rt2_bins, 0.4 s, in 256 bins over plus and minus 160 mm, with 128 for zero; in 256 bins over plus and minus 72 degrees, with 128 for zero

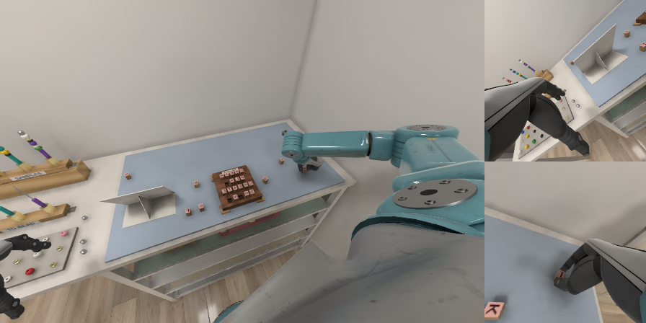R 360 -532 38, 22 -16 -96, -57 -82 0, 5, tips 15 32 124, 16 59 125, 6 44 71. L 428 256 160, 0 0 -100, -98 20 0, 96, tips 15 12 123, 21 -106 124, 4 -106 125. Base. Head -35 45. Camera 126 -47 552, 58 -41 -71, -57 -82 0

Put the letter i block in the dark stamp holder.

0 140 149 138 128 128 147 255 128 128 128 129 127 128 128 128 126 128 128 128 128 128 128 0 128 128 128 128 128 128 128 128 128 128 128 128 128 128
